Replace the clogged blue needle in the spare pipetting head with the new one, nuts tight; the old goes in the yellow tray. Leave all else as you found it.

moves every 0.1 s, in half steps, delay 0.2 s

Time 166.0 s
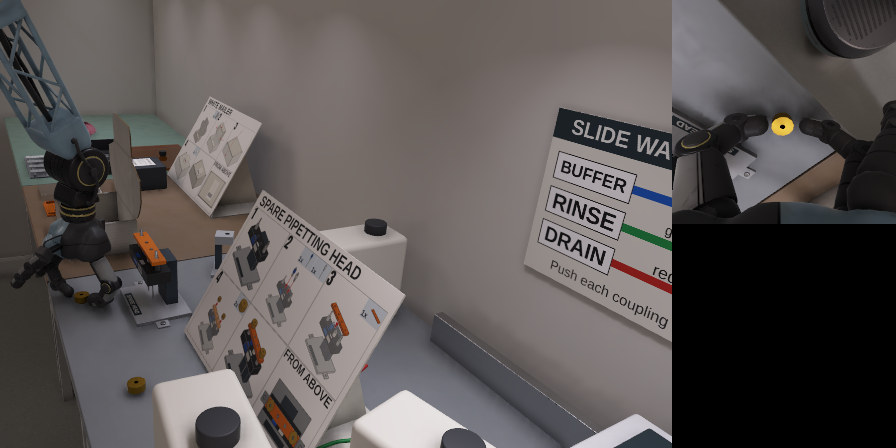C521 R386643493494600501405494532038t500468658i530624657m500529660r470625657e358473445

Rt500507500m500493500
Rt500510500m500490500
Rt500501500m500499500
Rt500500499i500498502m500497498r500498501
Rt500501498i500495504m500495497r500495504
Rt500504497i500493506m500492496r500492506
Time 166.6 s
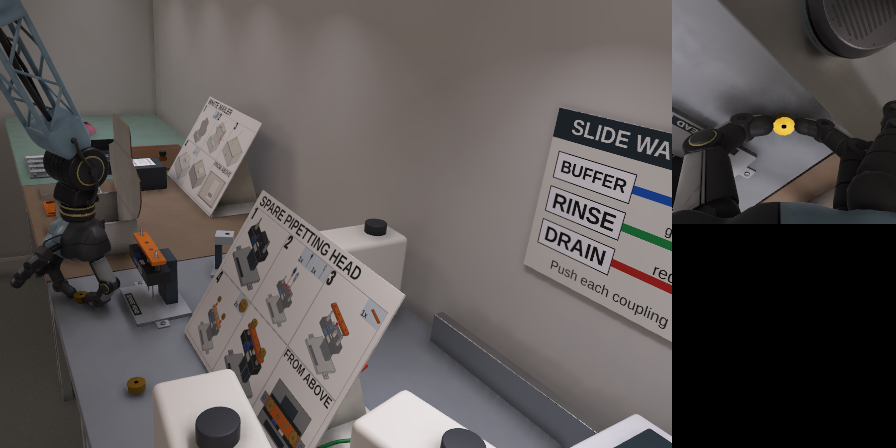C521 R386643493494600501405494532027t500474658i530624657m500524660r470624658e358473445

Rt500504498i500492506r500492506
Rt500505499i500492506m500493498r500492506
Rt500505499i500492506r500492506
Ri500492505r500492505
Rt500506498i500492505m500492497r500492505
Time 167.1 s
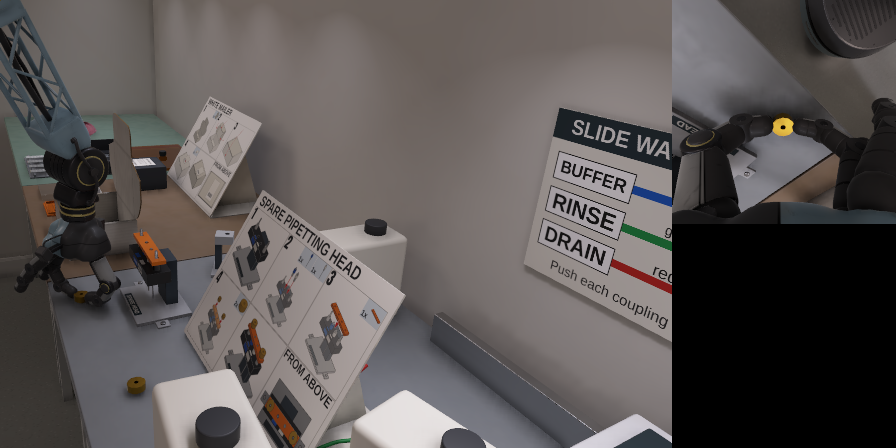C521 R386643493494600501405494532023t500475657i530614665m500521659r470614665e358473445

Ri500492505r500492505
Ri500492504r500492505
Ri500492504r500492504
Ri500493504r500492504
hold
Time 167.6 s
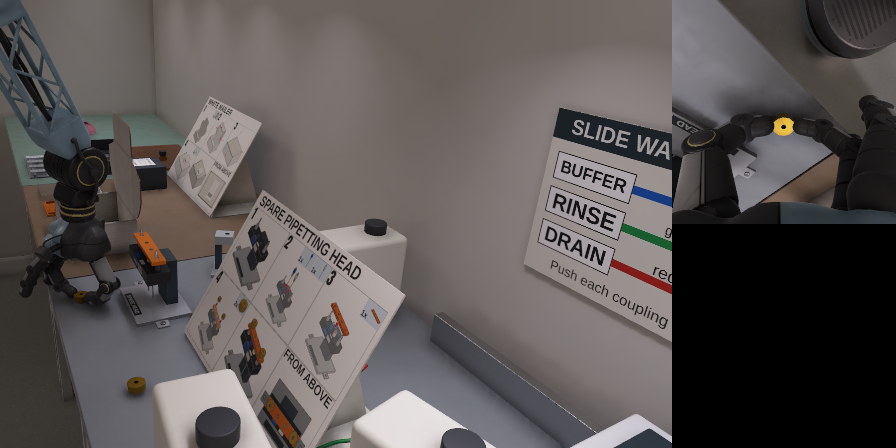C521 R386643493494600501405494531022t500476657i530602672m500521659r470603672e358473445

R500498498i500495503m500490496r500493503
R500486498t500507497m500489495
R502468500500498498500
R502450500500488498500m500489495
R502434502502474500500r500499501
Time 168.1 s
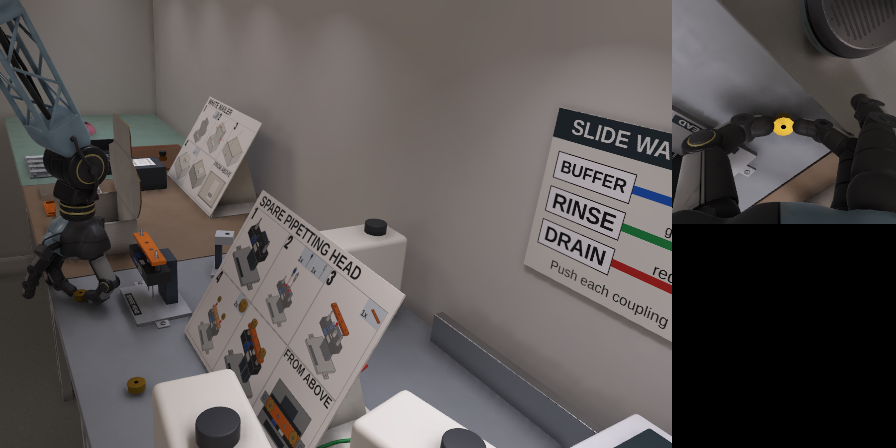C521 R386641493494600502405494532022t500476657i530595676m500521659r470596675e357473444

R504412502500460500500
R510394505500452500500
R517382511500446500500
R531386516500444500500
R552402528498442500500
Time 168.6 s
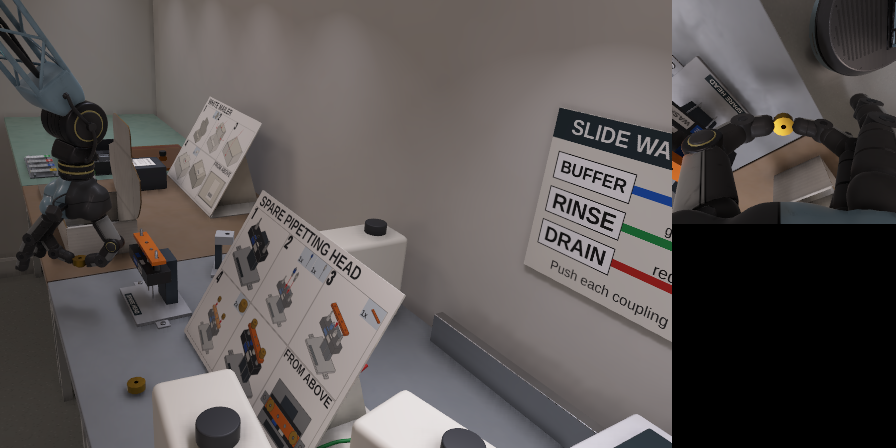C521 R388617494495600500400495498022t500476657i530595676m500521659r470595676e345462433

R573424542498444502500
R588462553500446502500
R592496553500450502500
R573520544500458500500
R550530532500468500500
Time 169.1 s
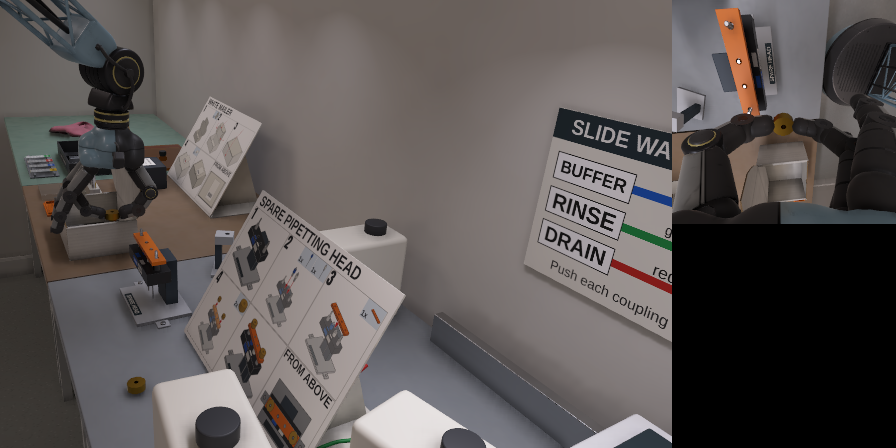C521 R406602503495600497413494452021t500476657i530595676m500521659r470595676e351468430

R525522516502482500500
hold
hold
R498500500
R500502500500500498500
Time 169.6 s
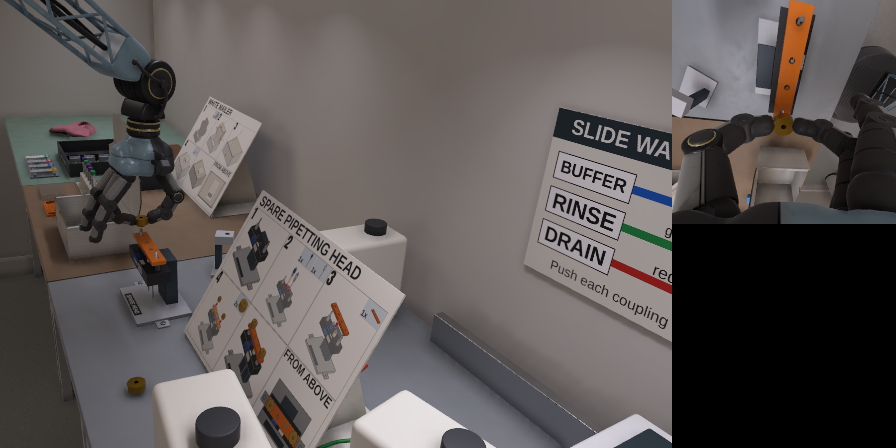C521 R412606507495600496421493439021t500476658i530595676m500521659r470595676e359475431

hold
hold
hold
R500504500
hold
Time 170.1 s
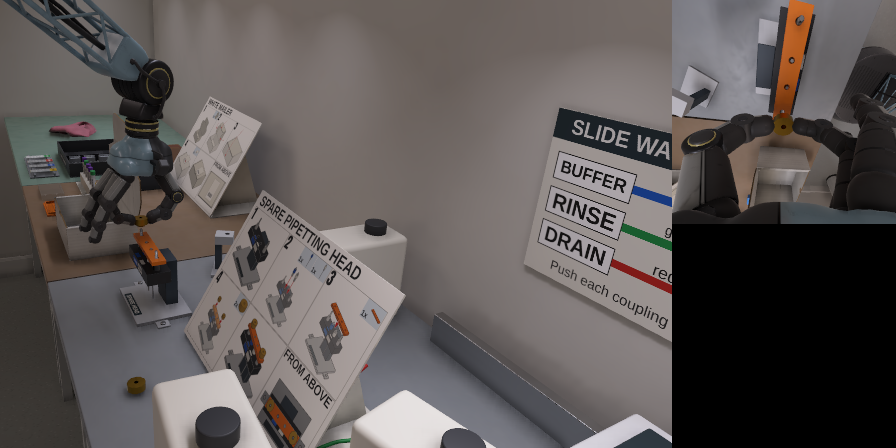C521 R412606507495600496421494439021t500476658i530595676m500521659r470595676e359474431

R500506502
R500504500
R500504500
R500504500
R500504500
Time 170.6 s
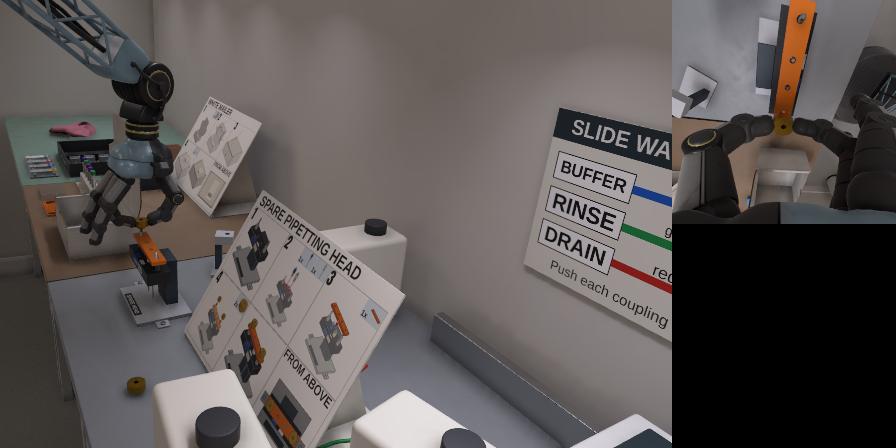C521 R412607507496600496421494439021t500476658i530595676m500521659r470595676e359475431

R500506500
R500506498
R500500500
hold
hold
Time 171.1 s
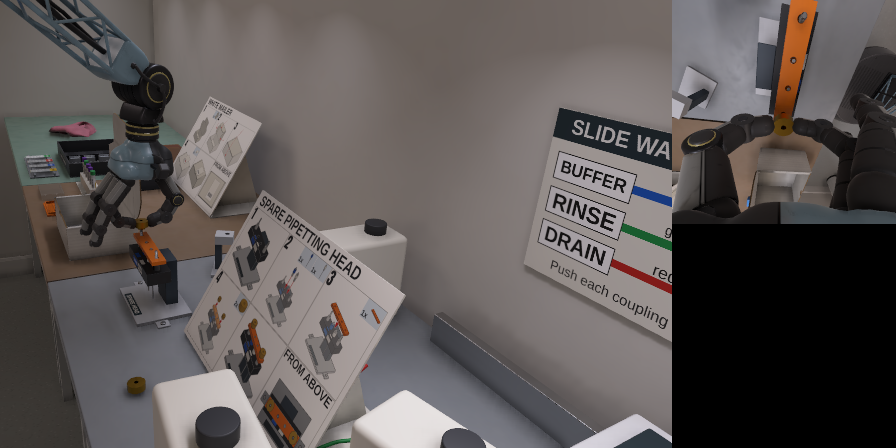C521 R412608508496600496421494439021t500476657i530595676m500520659r470595676e359475432

hold
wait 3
R500498498
R500494498
hold
hold
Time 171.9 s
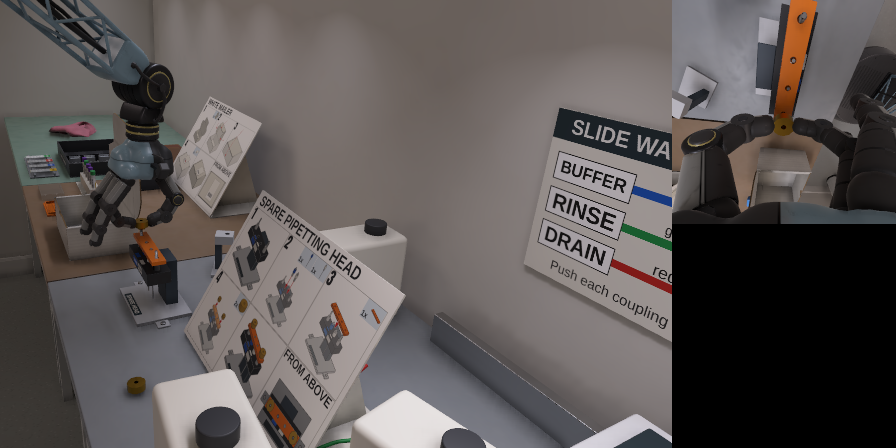C521 R413607508496600496421494439021t500476657i530595676m500521659r470595676e359475432

R500502500
R502504498
R500504498
R500504500
R500506500
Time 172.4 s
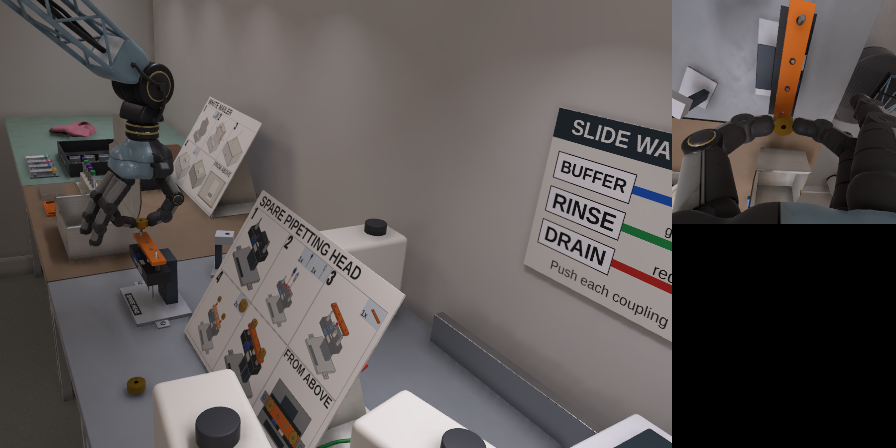C521 R413607507496600496421494439021t500476657i530595676m500521659r470595676e359475431

R500508500
R500510500
R500510500
hold
R500502500
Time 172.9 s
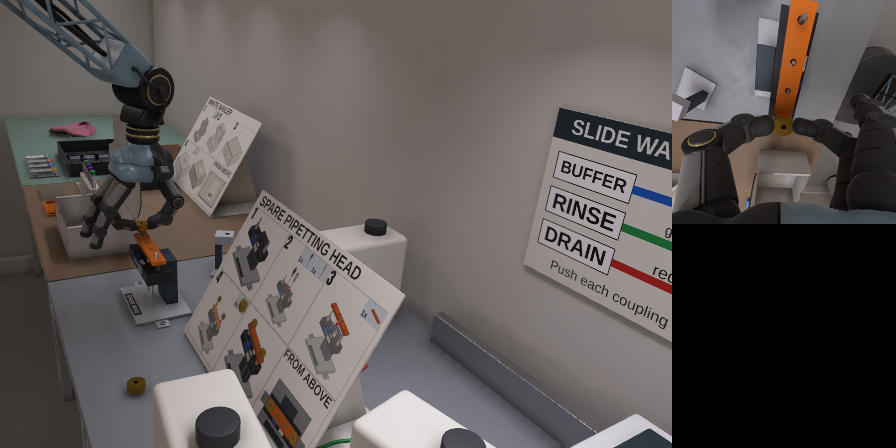C521 R413609507496600496421494439021t500476657i530595676m500521659r470595676e360476432

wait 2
Rt500504498m500492497
Rt500501500m500498500
Rt500499500m500501500
hold
Rt500499499
Rt500499500m500500499
Rt500496500m500503500
Rt500494500i500512494m500505500r500512494
Rt500496500i500519489m500505500r500517491
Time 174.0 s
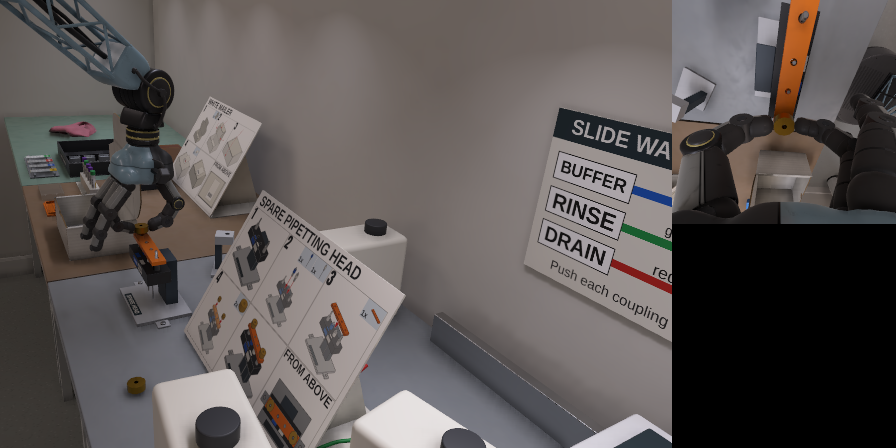C521 R413610507496600496421494439026t500474657i530595676m500524660r470595676e360476432

Ri500520488m500503500r500517490
Ri500516489m500501500r500516489
Ri500512491r500514489
R500498500i500509493r500511491
R500490500504500494500i500506495
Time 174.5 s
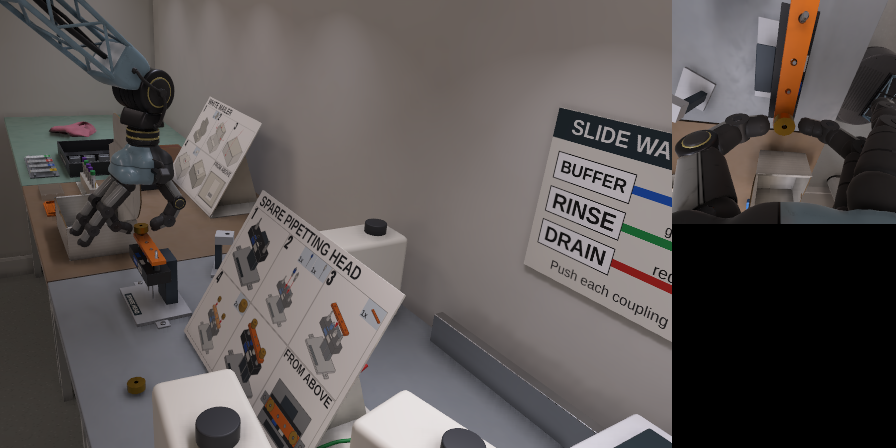C521 R413610507496600496421494439035t500470657i530617663m500528660r470615664e360476432

R500482500507500490500
R498478500507500492500r500502499
R502482502
R502490502
hold
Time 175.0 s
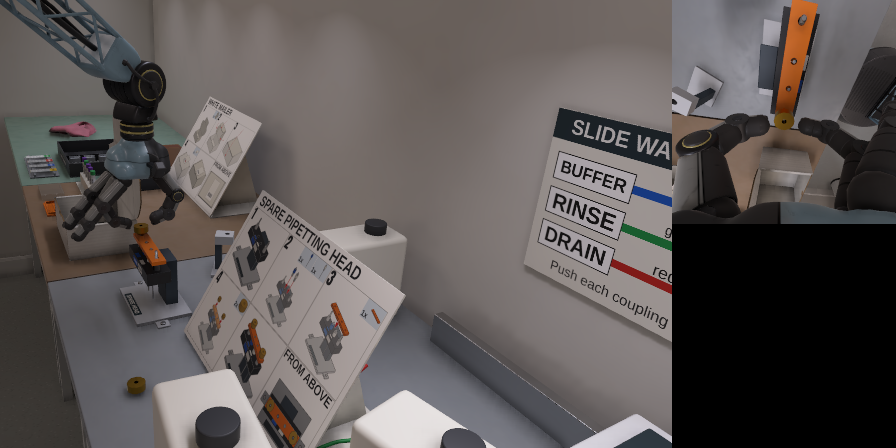C521 R413606507500600500421500439035t500470657i530624657m500528660r470625656e357473430

R500496500
R500498500
hold
hold
Rt500499504i500498502m500494502r500498501
Rt500503506i500485512m500492503r500489509
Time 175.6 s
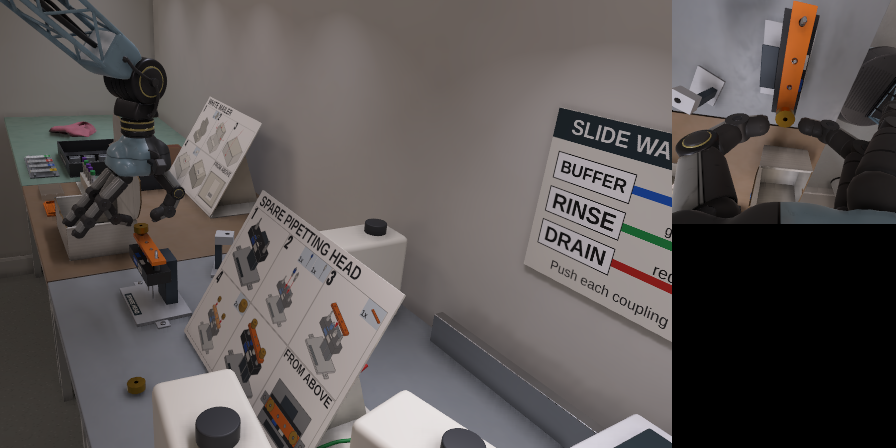C521 R413605508500600500421500439035t500470657i530624657m500528660r470625657e356472430

Rt500503506i500482514m500493503r500482514
Rt500503505i500484512m500498504r500481513
Rt500501503i500481512m500501504r500481512
Rt500500502i500482510m500503504r500480511
Rt500499502i500487507m500504505r500480509
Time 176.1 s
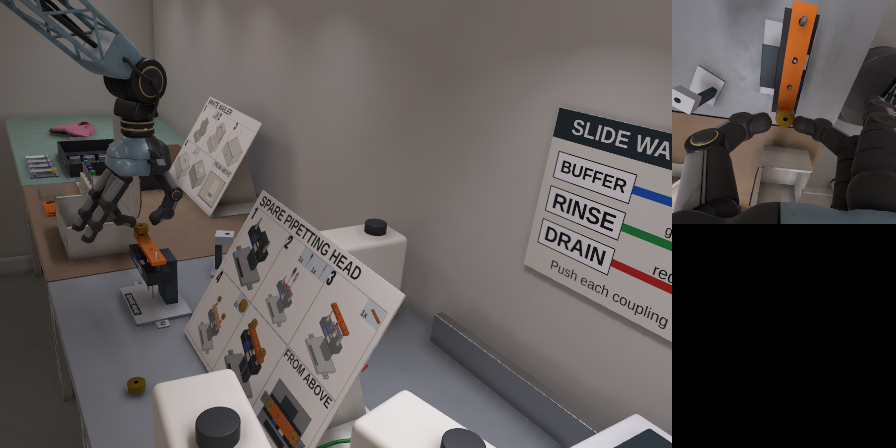C521 R413605508500600500421500439027t500472665i530605672m500522665r470604672e356472430

Ri500493503m500504504
Ri500495502m500504504
Rt500500501i500495501m500505504r500493502
Rt500500501i500495501m500505504r500493501
Rt500499501i500494501m500505504r500493501
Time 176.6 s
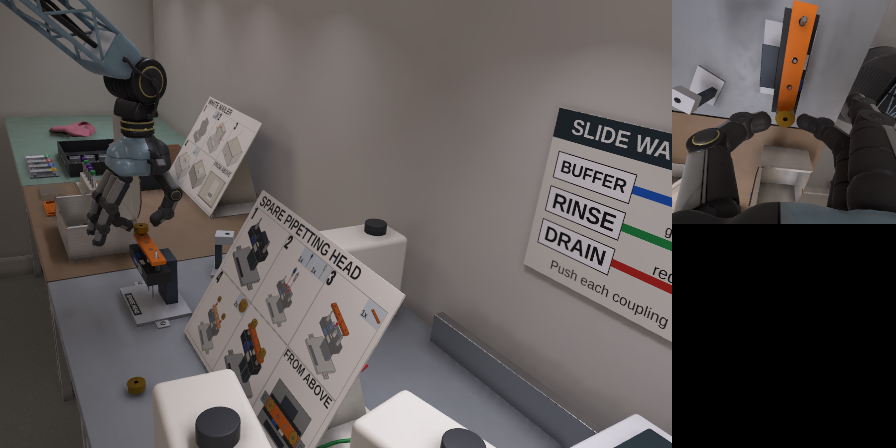C521 R413605508500600500421500439034t500471667i530590680m500528671r470584681e356472430

Rt500496503i500492502m500505503r500494501
Rt500510506i500503497m500492503r500502498
Rt500509506i500492502m500488500r500493500
Rt500510504i500491502m500487499r500493500
Ri500487503m500485498r500490501
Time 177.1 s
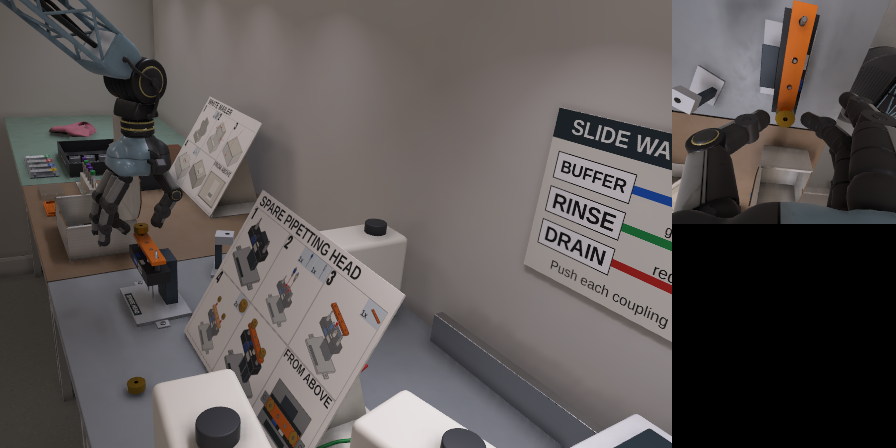C521 R413605508500600500421500439031t500474674i530583680m500528677r470576682e356472430

Rt500504501m500486497r500491500
Rt500506501i500494500m500485497r500491500
Rt500508500i500494500r500492499
Rt500511499i500494499m500487496r500492499
Rt500512497i500494499r500493499
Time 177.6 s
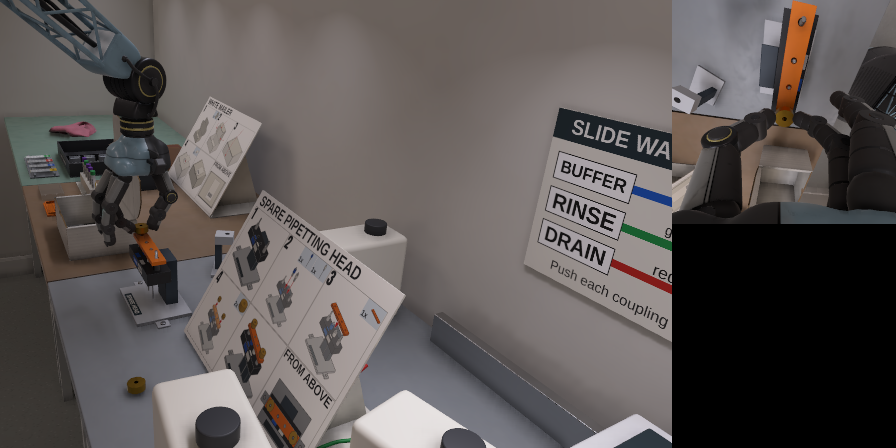C521 R413605508500600500421500439022t500477677i530568683m500522678r470562682e356472430

Rt500513495i500494499r500493498
Rt500513493i500493499r500493498
hold
hold
R500502500500540500500
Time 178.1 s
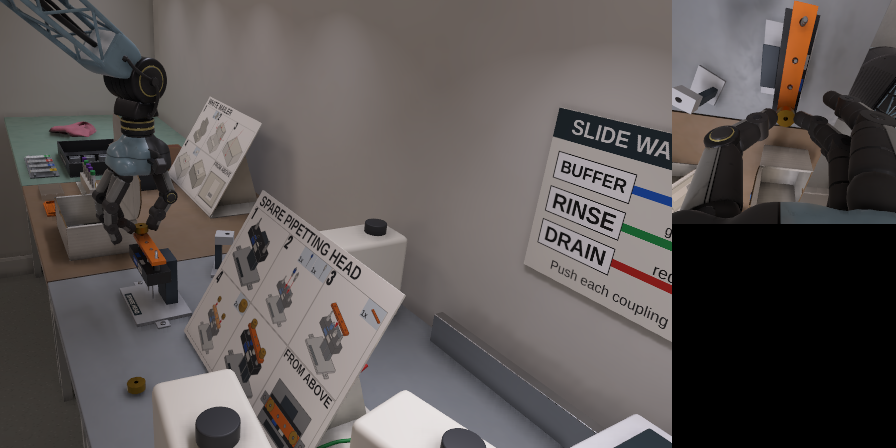C521 R413605508500600500421500439021t500479677i530559682m500523678r470551680e356472430

R500502500500580500500
R500500500498604500500
R498502498500604500500
R498502500500604500500
R498500500500604500500
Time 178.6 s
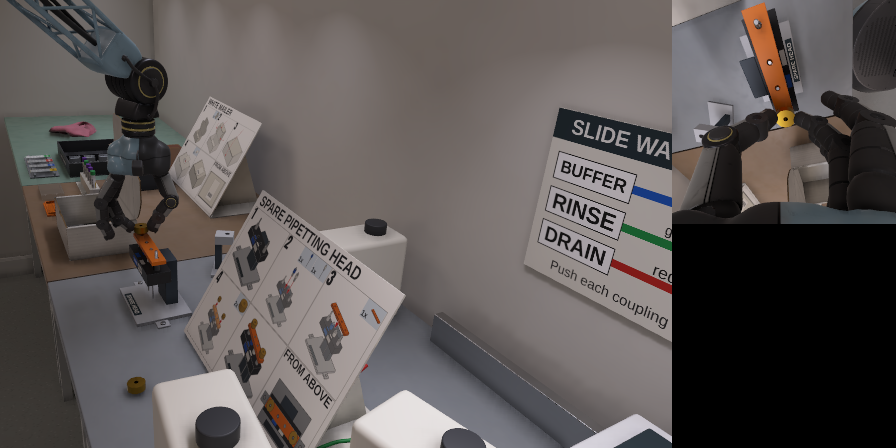C521 R413605507499600500400499497021t500479676i530558681m500523677r470550679e352468437

R500502500498604500500
R498502500498602500500
R498502502498602498500
R498502502498604498500
R500502502498604500500
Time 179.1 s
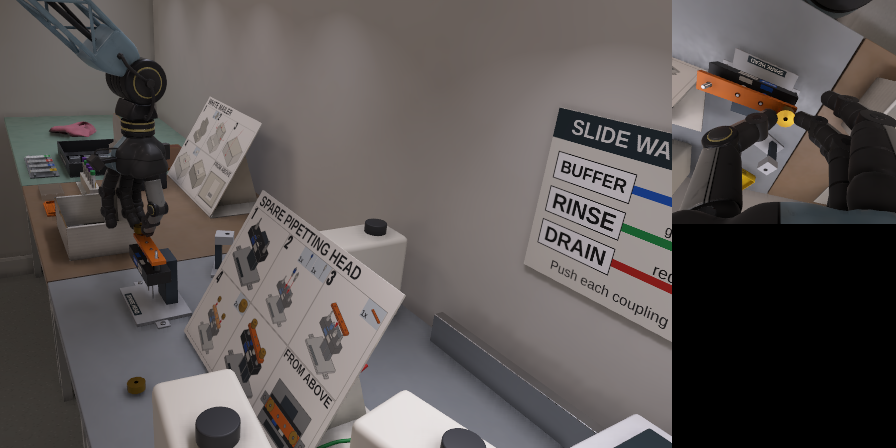C521 R413605507499600500435499576021t500479676i530558681m500523677r470550679e346463448

R500502502500602500500
R500502502500602500500
R500502502498604500500
R500502502498604500500
R500502502498602498500
